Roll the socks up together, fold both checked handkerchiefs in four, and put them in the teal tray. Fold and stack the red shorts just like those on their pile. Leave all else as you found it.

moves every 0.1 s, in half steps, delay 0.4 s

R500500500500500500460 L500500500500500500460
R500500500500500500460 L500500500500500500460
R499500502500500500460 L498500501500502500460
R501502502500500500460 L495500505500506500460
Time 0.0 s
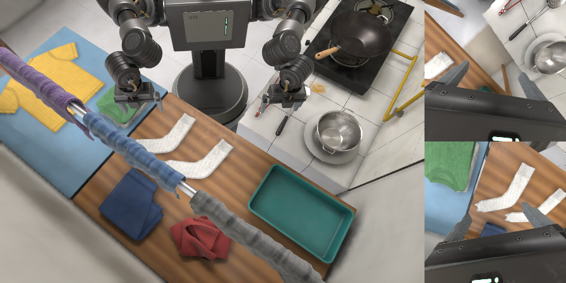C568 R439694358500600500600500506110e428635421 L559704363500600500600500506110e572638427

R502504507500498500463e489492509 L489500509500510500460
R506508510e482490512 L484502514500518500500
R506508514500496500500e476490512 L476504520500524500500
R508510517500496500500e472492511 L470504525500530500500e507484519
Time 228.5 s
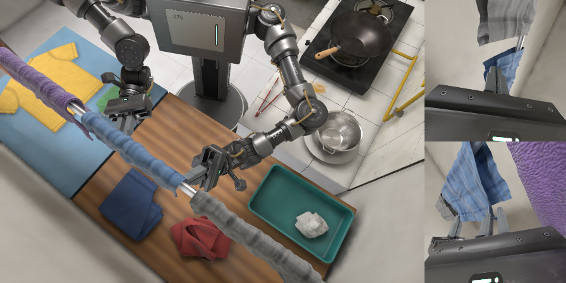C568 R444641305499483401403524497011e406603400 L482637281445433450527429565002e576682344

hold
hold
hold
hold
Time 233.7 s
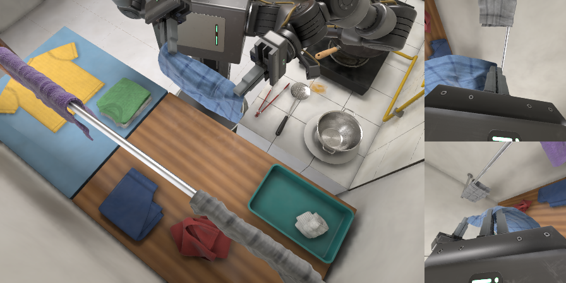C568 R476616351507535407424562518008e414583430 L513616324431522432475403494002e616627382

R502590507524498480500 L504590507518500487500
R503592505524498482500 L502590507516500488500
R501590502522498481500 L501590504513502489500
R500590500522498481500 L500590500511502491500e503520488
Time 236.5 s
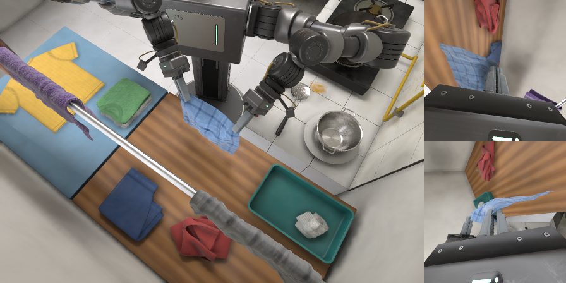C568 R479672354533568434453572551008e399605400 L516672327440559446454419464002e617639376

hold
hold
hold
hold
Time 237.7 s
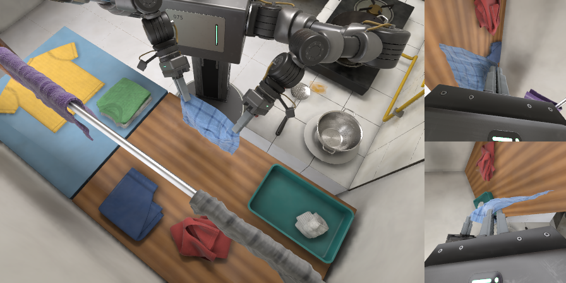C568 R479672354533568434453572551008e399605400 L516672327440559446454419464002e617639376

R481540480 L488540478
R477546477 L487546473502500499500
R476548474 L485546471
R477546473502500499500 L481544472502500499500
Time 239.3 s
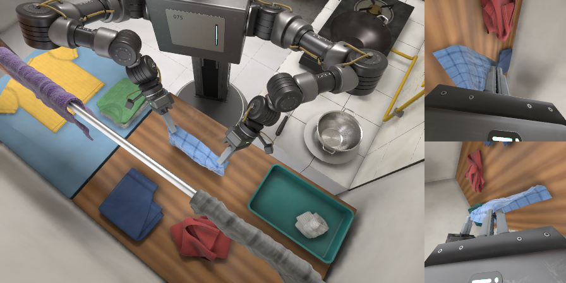C568 R465697337538570439459571557008e379634388 L504697309445569453448427456002e601646358

R482538476 L482536474
R482536476 L484536475
R483532479 L483534479
R487526482 L486528484
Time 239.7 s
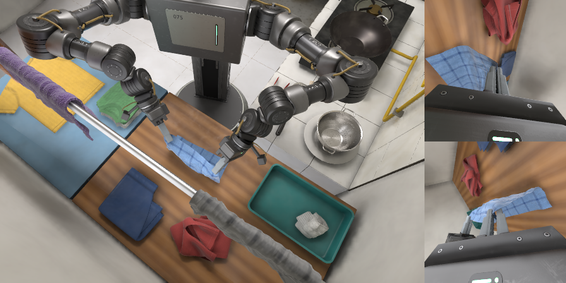C568 R461704331539571441460571558008e375642387 L500704304446571455446430454002e595650354

R491520487 L491520487
R496512493 L496510493
L499504498
R498500499
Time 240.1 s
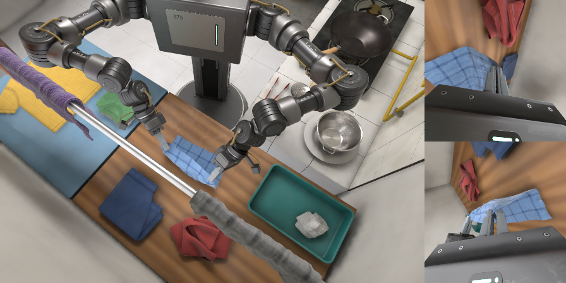C568 R458711327539571441460571558008e373648387 L496711299446571455446430454002e591654351

hold
L500500500
hold
hold
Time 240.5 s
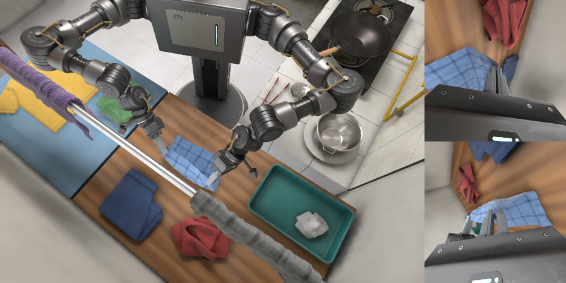C568 R457713325540571441460571558008e372650386 L495713297446571454446430454002e590655351

hold
L499500502
R501502502 L501502502
R503504505 L502504507
R502508509502498501500 L505506512500498500500
R502510513 L509510519e509500505
R503514518503498503500e504494499 L511514526500496500500e513500506
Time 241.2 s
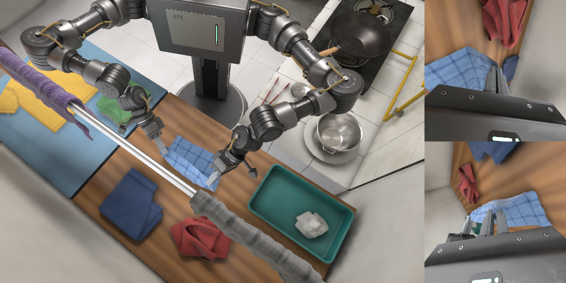C568 R457713325539571441460571558008e372650387 L495713298446571454446430454002e590655351

R504518522 L514516531500496500500e518500509
R506518523503498503500 L514518533500496500500
R506520523503498503500 L515520533500496500500
R506520523504498501500 L514522533500496500500
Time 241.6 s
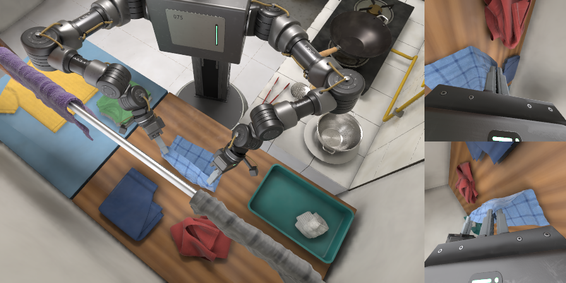C568 R457715327540571442459570559008e372650386 L497715300447571454446430454002e592655351

R506522523504500501500 L514522531500496500500
R508522523 L514522531500496500500
R509522521 L513522529500496500500
R509524521 L513524527502496501500
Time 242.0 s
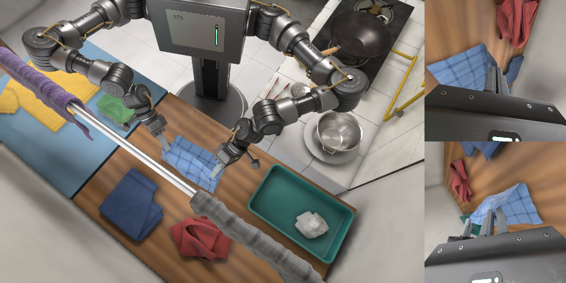C568 R458719331539573444457568560008e373651386 L499719307448571452448429452002e596657353

R507524521 L511524526502496501500
R507524521 L511524526500496500500
R507524521 L511524526500496500500
R507522519 L512522524
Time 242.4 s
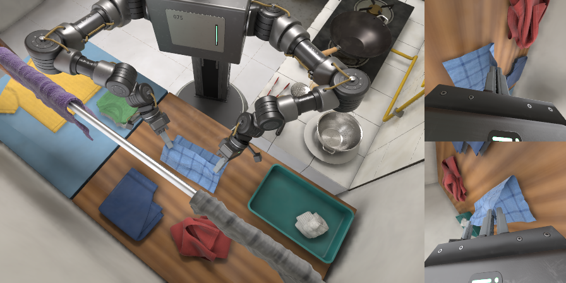C568 R460723336539574445457567561008e374653384 L502723312449571451449429451002e598660354

R507522519 L512522524500498500500
R507522519 L510522522
R506522516 L509522519
R506520514 L510520517
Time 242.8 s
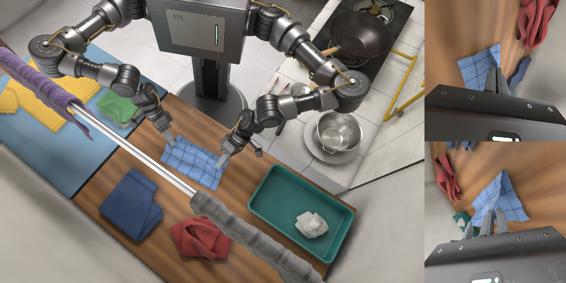C568 R461728340539574445457567561008e375656383 L504728317450571449451429449002e600662355

R507520512e508508494 L510520517
R507518512 L508518515
R504514509 L506514510
R502510507 L504510507
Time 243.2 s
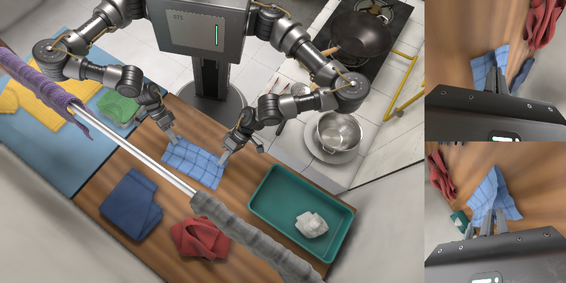C568 R462732343539574445457567561008e376659382 L506731321451570449451429449002e602665355

L503506505
R501502502
hold
hold
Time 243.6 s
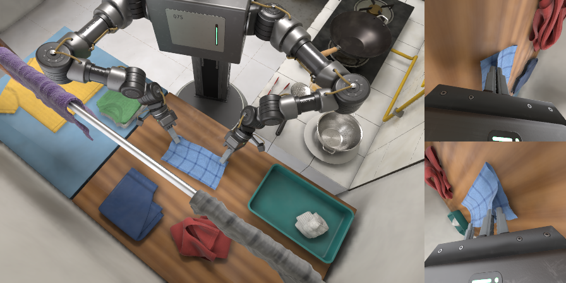C568 R464735345539574445457567561008e377661381 L508735324451570449451429449002e604668356

hold
R499502502 L500502500501498498500
R501502504500498500500 L501504502
R502504507 L501504502
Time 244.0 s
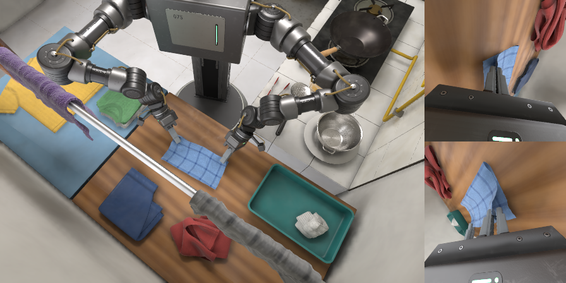C568 R464736345539574445457567561008e378661381 L508736324451570449451429449002e604669357

R502504507 L501504502
hold
L500502500
R499500502
hold
